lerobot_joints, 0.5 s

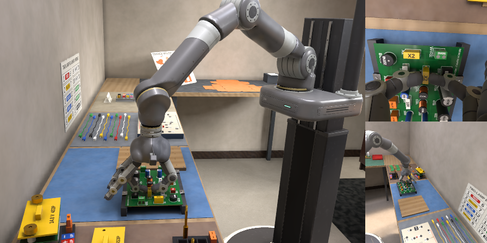R joints -14 58 -1 74 -14 55 19, 716 151 33, 2 -1 -100, 94 -34 2, 8, tips 0 -17 158, 30 113 166, 0 14 160, -30 111 167. Torso joints 801. Base. Camera 1043 994 518, -43 -85 -29, -90 44 3
{"j1.pos": -13.9, "j2.pos": 58.3, "j3.pos": -1.1, "j4.pos": 73.7, "j5.pos": -14.4, "j6.pos": 54.9, "j7.pos": 18.7, "grip.pos": 5, "thumb_x.pos": 0.0, "thumb_y.pos": -17.1, "thumb_z.pos": 158.1, "index_x.pos": 30.3, "index_y.pos": 113.2, "index_z.pos": 166.5, "middle_x.pos": 0.0, "middle_y.pos": 13.7, "middle_z.pos": 160.1, "ring_x.pos": -30.3, "ring_y.pos": 111.5, "ring_z.pos": 166.9, "t1.pos": 801.5, "forward.pos": 0.0, "left.pos": 0.0, "turn_left.pos": 0.0}

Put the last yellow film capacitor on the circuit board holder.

{"j1.pos": -13.9, "j2.pos": 58.6, "j3.pos": -1.1, "j4.pos": 73.6, "j5.pos": -14.3, "j6.pos": 54.6, "j7.pos": 18.8, "grip.pos": 3, "thumb_x.pos": 0.0, "thumb_y.pos": -16.1, "thumb_z.pos": 158.1, "index_x.pos": 30.3, "index_y.pos": 113.1, "index_z.pos": 166.5, "middle_x.pos": 0.0, "middle_y.pos": 12.7, "middle_z.pos": 160.1, "ring_x.pos": -30.3, "ring_y.pos": 111.1, "ring_z.pos": 167.1, "t1.pos": 801.5, "forward.pos": 0.0, "left.pos": 0.0, "turn_left.pos": 0.0}
